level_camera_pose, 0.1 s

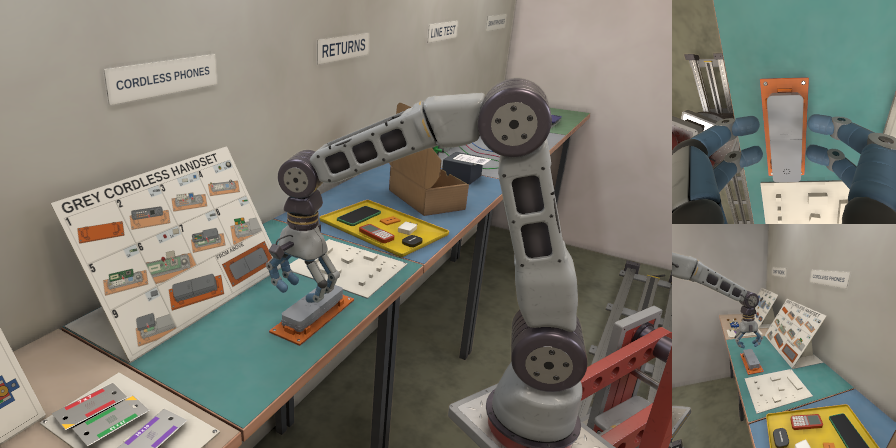R -57 587 963, -1 100 -1, -84 0 55, 48, tips 18 -32 132, 18 32 132, -18 32 132, -18 -32 132. Base. Camera 1467, 1 41 91, 100 -2 0
R486647491499600499416500555048t500500500i500500500m500500500r500500500 B500500500

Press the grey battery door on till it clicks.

R491641492493599489416500555060t500494506i500506506m500506506r500494506
